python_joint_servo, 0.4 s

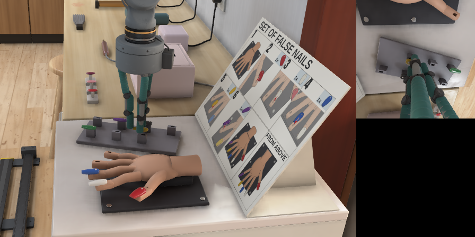R joints 11 66 66 74 -12 47 49, 317 -472 58, 0 0 -100, -66 75 0, 17. Torso joints 794. Camera -639 -332 574, 86 -21 -46, -21 -98 6
arm.servo_j([0.193, 1.150, 1.145, 1.290, -0.214, 0.826, 0.861])
arm.gripper.move(0.017)
torso.move(0.794)

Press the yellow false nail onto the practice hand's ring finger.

arm.servo_j([0.138, 1.264, 0.997, 1.443, -0.220, 0.823, 0.751])
arm.gripper.move(0.009)
